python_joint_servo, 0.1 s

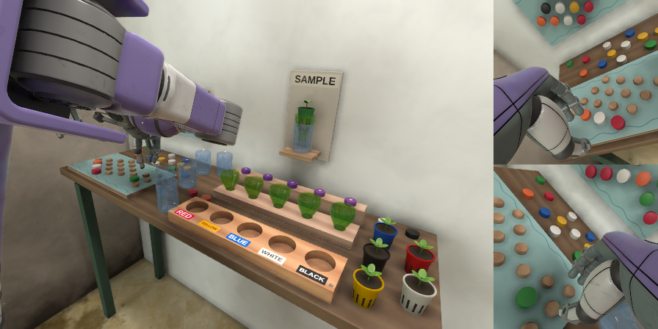R joints 93 12 -87 104 -149 88 -98, 480 87 883, 0 1 -100, 99 13 0, 37, tips 17 20 125, 24 73 126, 6 72 125, -10 40 66. L joints 115 95 -95 134 59 -57 48, 413 331 967, 0 0 -100, -100 1 0, 33, tips 15 -23 124, 24 -70 125, 6 -71 126, -10 -41 65. Torso joints 429. Base. Camera -156 -465 1189, 89 29 -36, 32 -95 4
right.servo_j([1.618, 0.212, -1.511, 1.807, -2.605, 1.540, -1.709])
right.gripper.move(0.037)
right.move_thumb(0.017, 0.020, 0.125)
right.move_index(0.024, 0.073, 0.126)
right.move_middle(0.006, 0.072, 0.125)
right.move_ring(-0.010, 0.040, 0.066)
left.servo_j([1.999, 1.653, -1.665, 2.333, 1.024, -1.000, 0.837])
left.gripper.move(0.033)
left.move_thumb(0.015, -0.023, 0.124)
left.move_index(0.024, -0.070, 0.125)
left.move_middle(0.006, -0.071, 0.126)
left.move_ring(-0.010, -0.041, 0.065)
torso.move(0.429)
base.move(0.000, 0.000, 0.000)

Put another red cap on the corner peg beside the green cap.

right.servo_j([1.638, 0.334, -1.474, 1.949, -2.572, 1.647, -1.636])
right.move_thumb(0.015, 0.020, 0.124)
right.move_middle(0.006, 0.073, 0.125)
left.servo_j([1.998, 1.653, -1.666, 2.333, 1.022, -1.001, 0.838])
left.move_ring(-0.010, -0.041, 0.066)
